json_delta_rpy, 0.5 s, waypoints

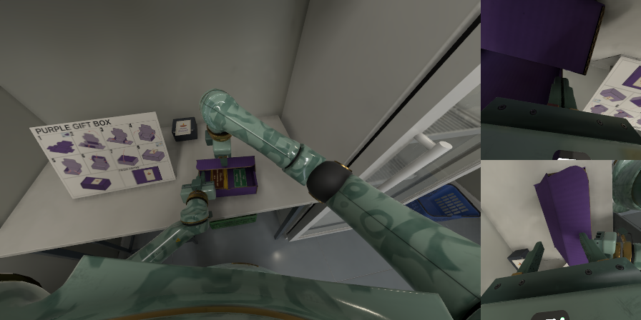R 456 95 1084, 24 6 -97, -95 -17 -24, 70. L 438 191 958, 93 20 -32, -22 98 -3, 2. Base. Head 5 52. Camera 105 7 1493, 62 6 -78, 9 -100 0

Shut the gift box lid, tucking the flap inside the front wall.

{"right": {"position": {"x": 3.4, "y": 1.3, "z": -53.5}, "rotation": {"roll": -2.0, "pitch": 9.6, "yaw": -0.1}, "grip": 0.38}, "left": {"position": {"x": 0.4, "y": -0.1, "z": 1.1}, "rotation": {"roll": -0.1, "pitch": 0.2, "yaw": 0.1}, "grip": 0.03}, "base": {"forward": 0.1, "left": 0.1, "turn_left": 0.0}, "head": {"pan": 0.1, "tilt": 0.0}}
